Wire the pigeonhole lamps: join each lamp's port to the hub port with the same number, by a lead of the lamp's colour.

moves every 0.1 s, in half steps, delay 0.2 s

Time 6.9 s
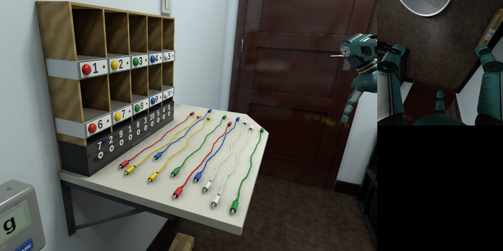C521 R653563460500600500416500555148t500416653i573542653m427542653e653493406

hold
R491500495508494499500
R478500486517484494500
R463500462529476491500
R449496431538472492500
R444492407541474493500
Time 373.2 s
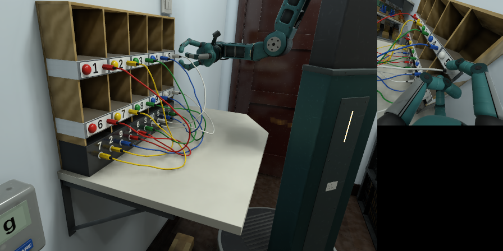C521 R495522491419507442442495581035t500530606i521512648m479512648e584507500

hold
hold
R520498511500504498500
R543498522498512492500
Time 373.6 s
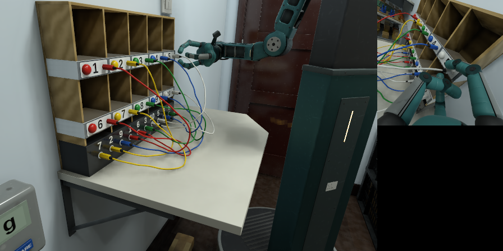C521 R495522491419507442442495581031t500530606i518510652m482510652e584507500

R567502529493528478500
R581506528490540464500
R588514510488538449500m501500500
R585520488487532439500
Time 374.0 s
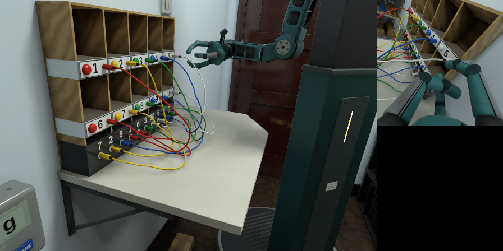C521 R506523497412516454454504589031t500530606i518510652m482510652e593509495

R577522469489524433500
R572518455493516432500
R567510435499504432500
R562502419505490438500
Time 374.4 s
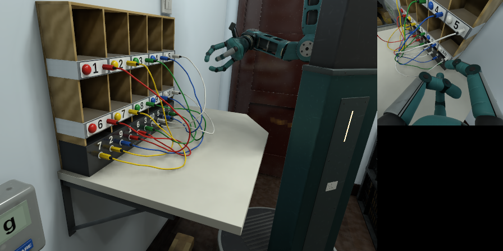C521 R524527493420553471483526595030t500530606i518510652m483510652e609509479

R548500408514472463500
R528502405520458489500
R503492424523452515500
R482480447524452537500
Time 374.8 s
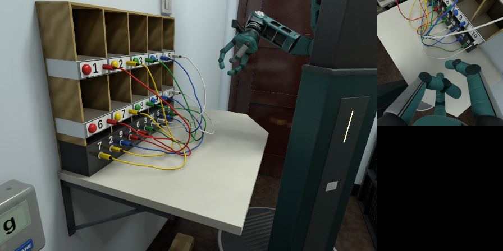C521 R537529475448580469481524595030t500530606i518510652m483510652e617508477

R464470464522456551500
R455466474516464553500
R459470482512474545500
R468478489509482532500
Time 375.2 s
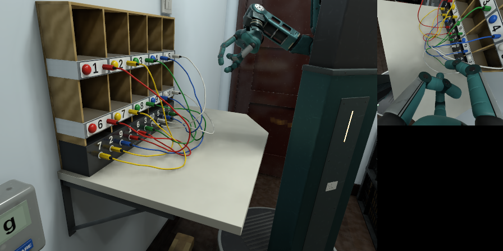C521 R532524464437569464448496585030t500530606i518510652m483510652e618508483

R482488493503490516500
hold
R500500500
hold
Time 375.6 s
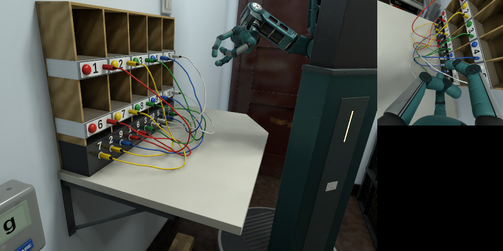C521 R526520462429558460440481578030t500530606i518510652m483510652e615509484

Rt500496511i511506500m490506500
Rt500481532i517510501m484509501
Rt500472537i525514505m475514505
Rt500475524i525514503m475514503
Rt500476513i525515500m475515500
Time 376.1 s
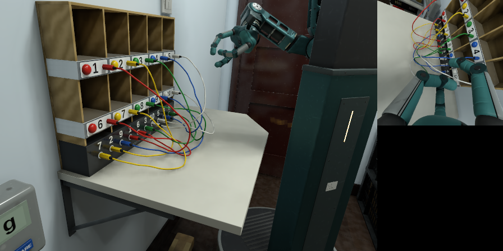C521 R526520462429558460440481578040t500520627i529517653m473516653e615509484

Rt500462516i524514497m475514497
Rt500458515i519511498m481511498
Rt500457509i513508498m487508498
Rt500458500i510506498m490506498
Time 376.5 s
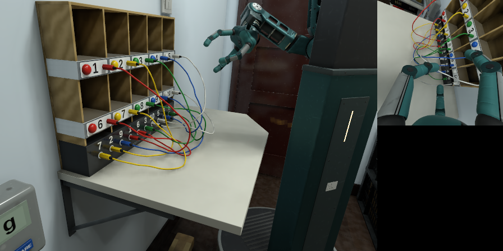C521 R526520462429558460440481578087t500480654i559534655m442534655e615509484

Rt500462495i507504498m492505498
Rt500472495i505503499
Rt500481495
hold
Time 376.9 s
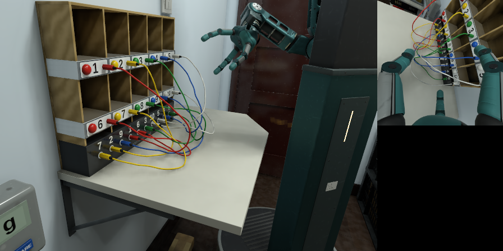C521 R526520462429558460440481578141t500428656i571541653m429541653e615509484

Rt500496499
hold
hold
hold
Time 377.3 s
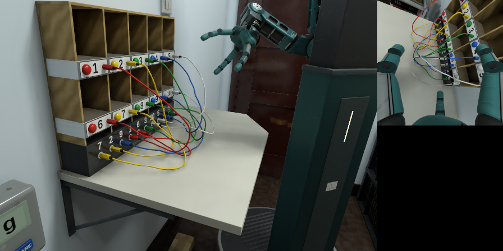C521 R526520462429558460440481578148t500415652i573542653m427542652e615509484

hold
hold
hold
hold
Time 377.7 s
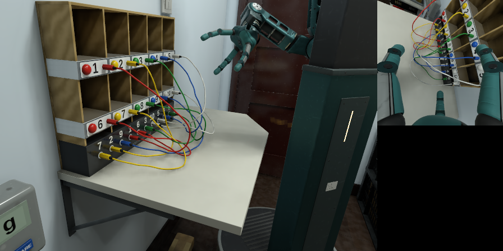C521 R526520462429558460440481578148t500415653i573542653m427542652e615509484

hold
hold
hold
hold
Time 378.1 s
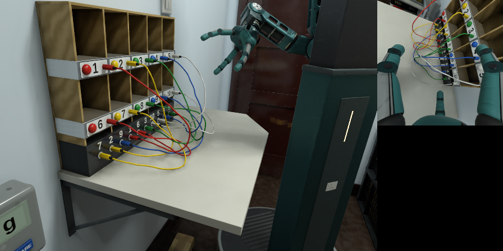C521 R526520462429558460440481578148t500415653i573542653m427542652e615509484

done
